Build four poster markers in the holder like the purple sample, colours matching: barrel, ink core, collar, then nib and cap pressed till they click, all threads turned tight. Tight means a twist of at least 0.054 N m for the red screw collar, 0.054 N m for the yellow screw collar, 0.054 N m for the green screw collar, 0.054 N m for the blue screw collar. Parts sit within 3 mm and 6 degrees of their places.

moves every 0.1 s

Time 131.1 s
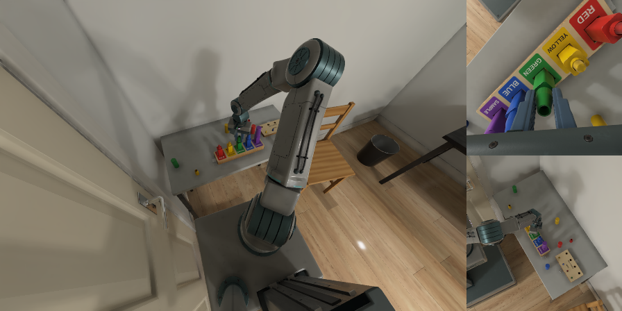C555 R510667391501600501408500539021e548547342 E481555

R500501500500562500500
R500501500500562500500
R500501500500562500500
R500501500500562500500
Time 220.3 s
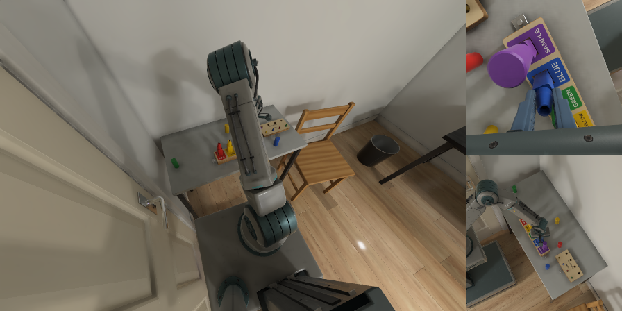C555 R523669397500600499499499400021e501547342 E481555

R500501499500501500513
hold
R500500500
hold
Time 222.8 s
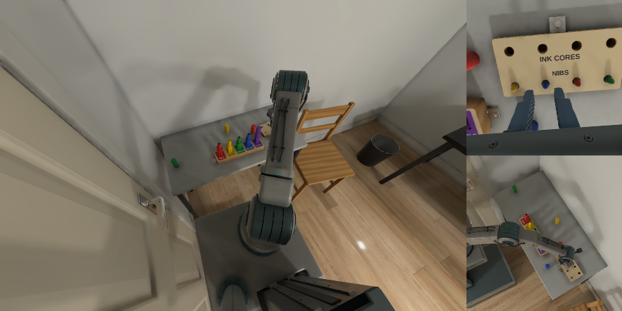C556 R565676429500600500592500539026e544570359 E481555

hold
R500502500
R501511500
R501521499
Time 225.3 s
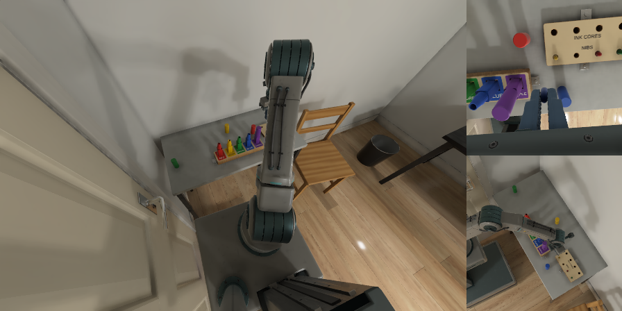C555 R547649415500600500592500539008e532546344 E481555

R452481464499500500500
R452487464
R456501465
R462515470
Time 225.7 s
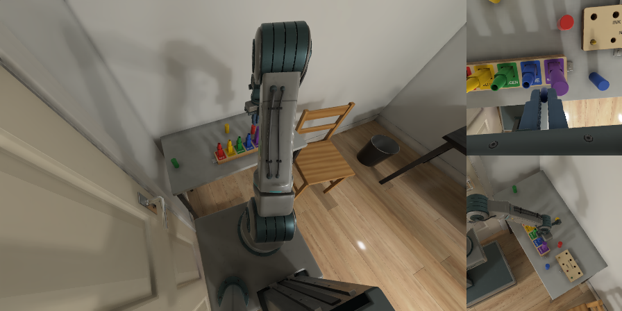C555 R530645402500600500592500539008e523535332 E481555

R475523481
R488523491
R497515497
hold
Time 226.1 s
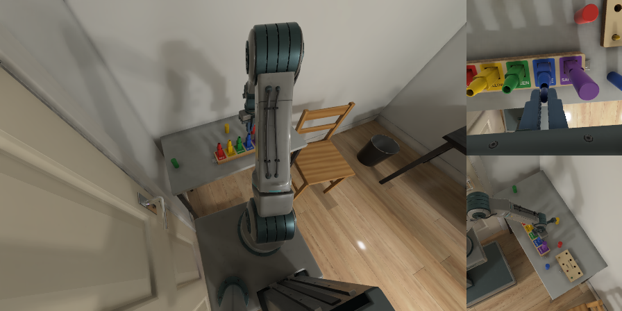C556 R523653396500600500592500539008e520536333 E481555

R501500500
hold
hold
hold
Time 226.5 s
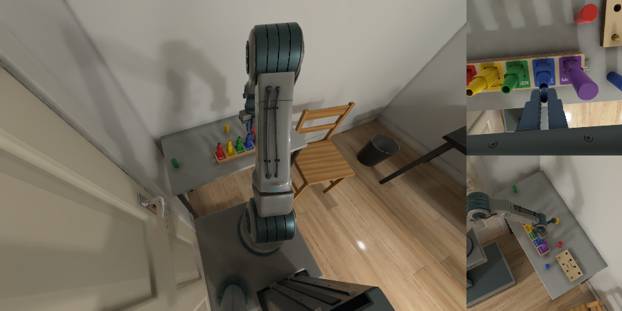C556 R523653397500600500592500539008e520536333 E481555

R499503500
R499507499500500501500
R500510499
R501510500
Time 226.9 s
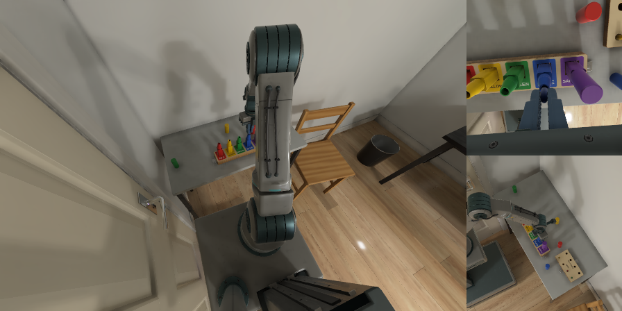C555 R523656396499600499592501539008e521537334 E481555

R500507500
hold
hold
hold
R500503500
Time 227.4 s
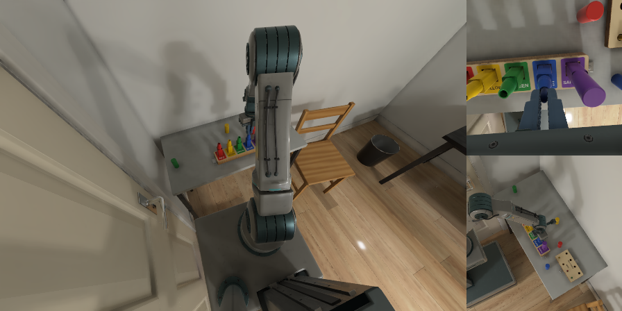C555 R523658396499600500592501539008e521538335 E481555

R500506500
R500509500
R500509500
R500510500
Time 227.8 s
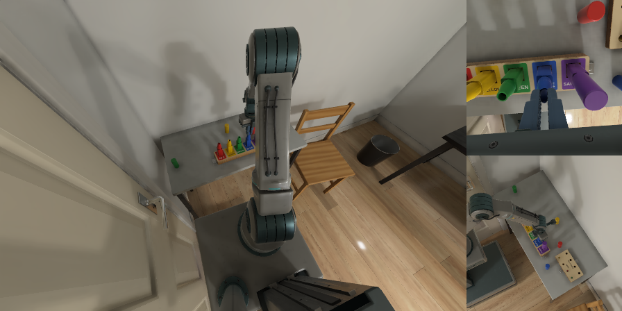C555 R523659397499600500592501539008e521538337 E481555

R500512500
hold
hold
R500504500
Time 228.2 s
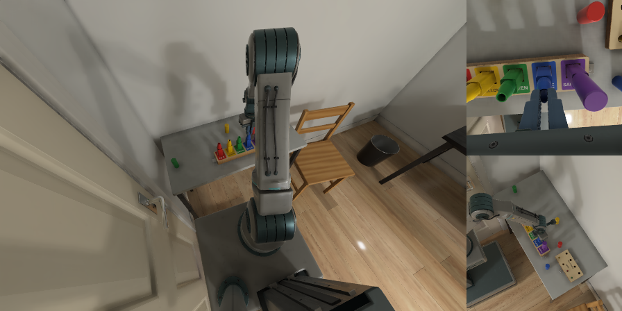C555 R523659397500600500592500539008e521539337 E481555

R500498500
R500497500
R499497500
hold
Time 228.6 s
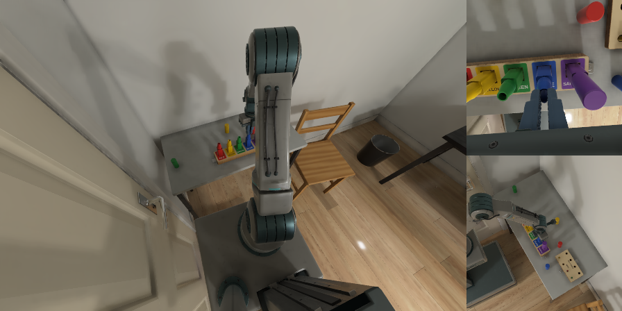C555 R523658397500600500592500539008e521538336 E481555

hold
R500501499
R500502499500500501514
R500502499
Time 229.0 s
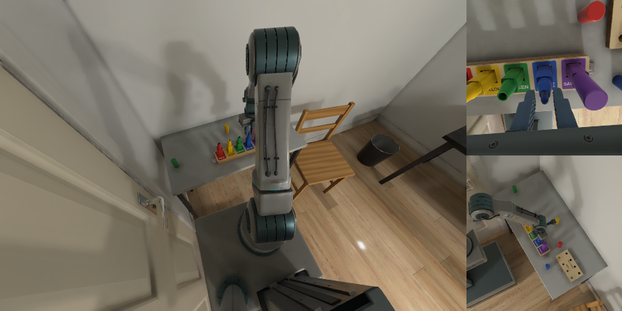C555 R523659397499600500592501539022e521538336 E481555

hold
hold
hold
hold
hold
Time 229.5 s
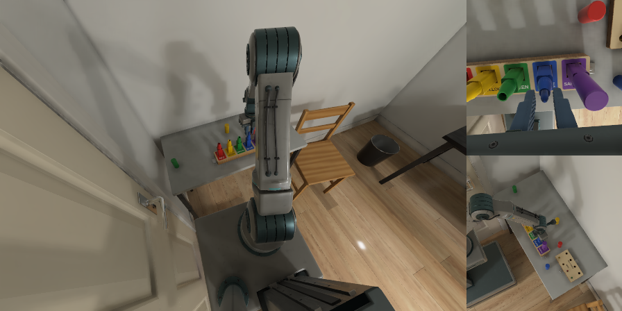C555 R523659396499600500592501539022e521538336 E481555

R500490500
R501478501
R506463504
R514457509500500499504
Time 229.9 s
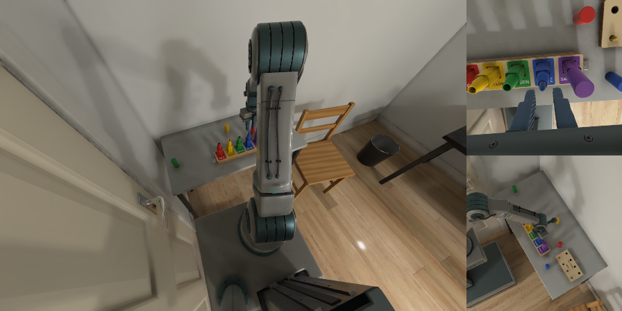C555 R524648398499600500592501539025e522535332 E481555

R529471519
R543493528
R550513533
R549524532
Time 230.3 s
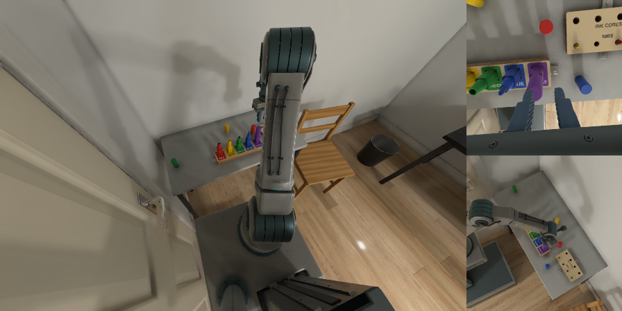C556 R539645407500600499592501539026e528538336 E481555

R547529530
R546531530
R547532531
R546531530
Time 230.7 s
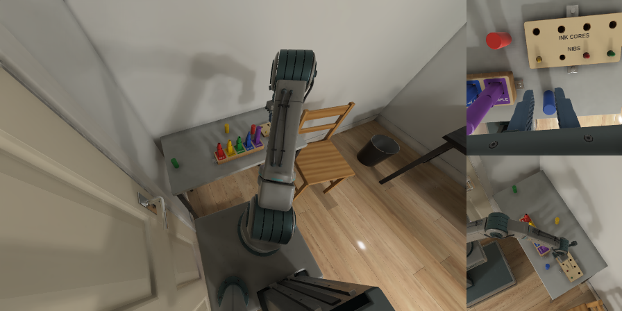C556 R559657420500600499592501539026e538553349 E481555

R546531530
R546531530
R545531529
R542528527
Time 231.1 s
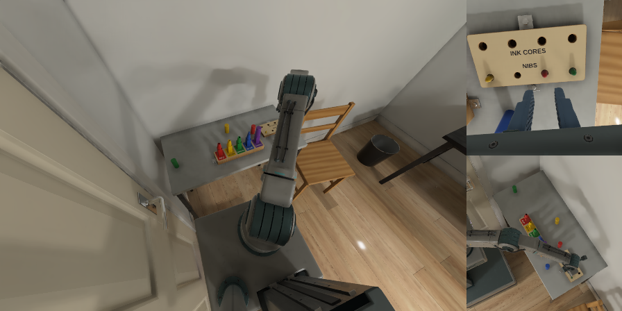C556 R578670432500600499592501539026e550573359 E481555

R533522521
R522515515
R510507508
hold
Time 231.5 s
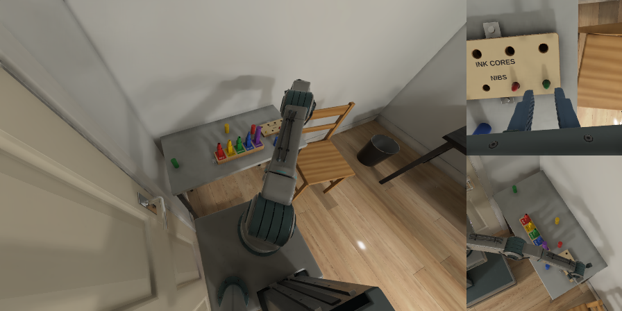C556 R588677439500600499592500539026e556589363 E481555

hold
hold
R500500500
R500502500
R502511500
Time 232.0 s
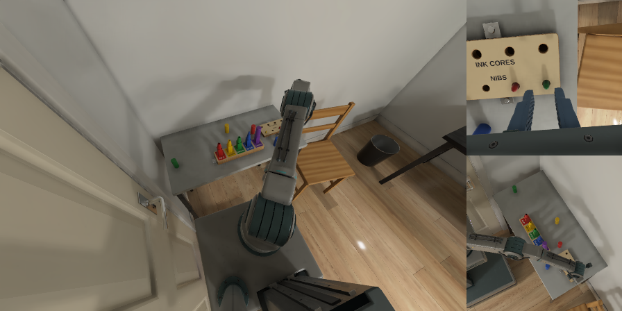C555 R588677439500600500592500539026e556589363 E481555

R503521501
R502525501
R500521500
R499512499
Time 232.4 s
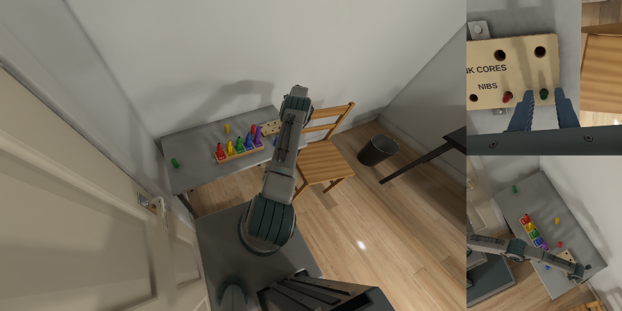C556 R589685439500600499592500539026e557595364 E481555

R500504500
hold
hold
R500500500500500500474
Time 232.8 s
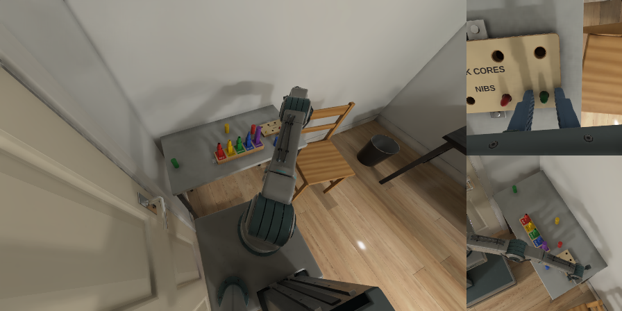C555 R589686439500600500592500539026e558596364 E481555

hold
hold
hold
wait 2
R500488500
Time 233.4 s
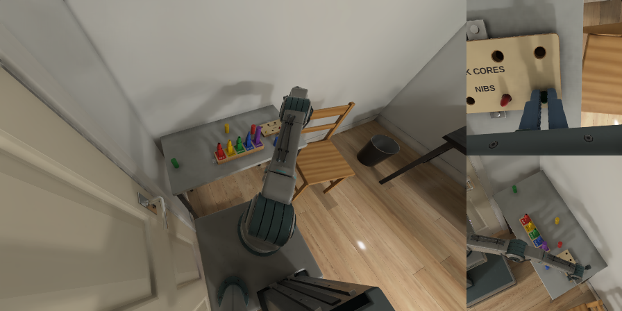C555 R589687439500600500592500539008e558596364 E481555

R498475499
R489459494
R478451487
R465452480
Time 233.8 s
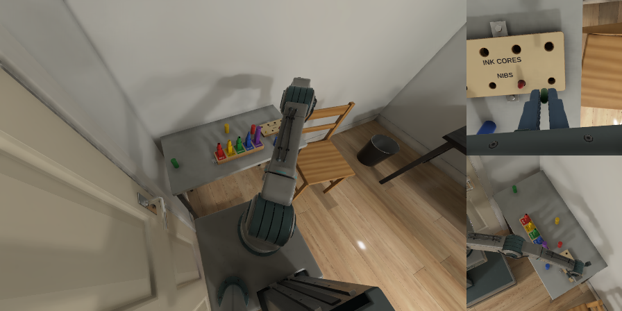C556 R584672436500600500592500539010e554581361 E481555

R455460472
R448468469e465442477
R447471468e464449475
R446473467
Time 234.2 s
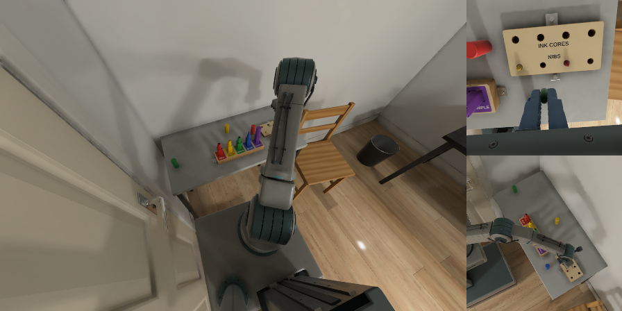C555 R564658425500600500592500539008e541557352 E481555

R446473467
R446473467
R446473467
R446473467
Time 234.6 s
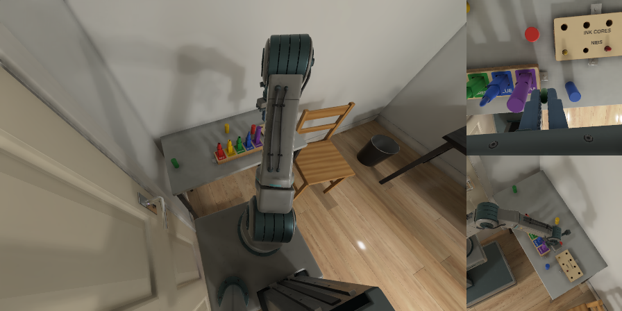C555 R542647411500600500592500539008e529541339 E481555

R446474467
R445480467
R445489467
R453512472
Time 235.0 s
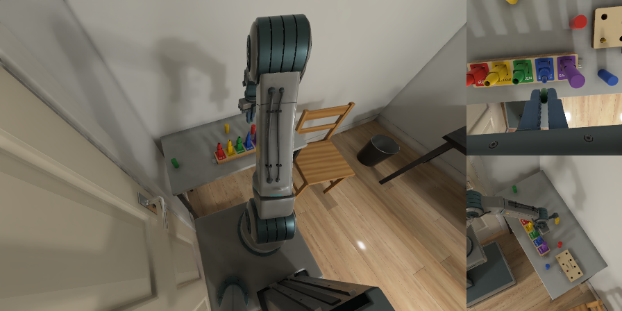C555 R519639397500600500592500539008e519531326 E481555

R465532478
R481539488499500500500
R493531496
R500517500
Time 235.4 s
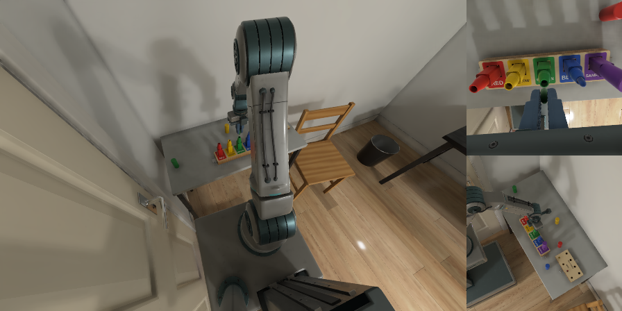C556 R510652391500600499592500539008e515533329 E481555

R501506500
hold
hold
R500503500
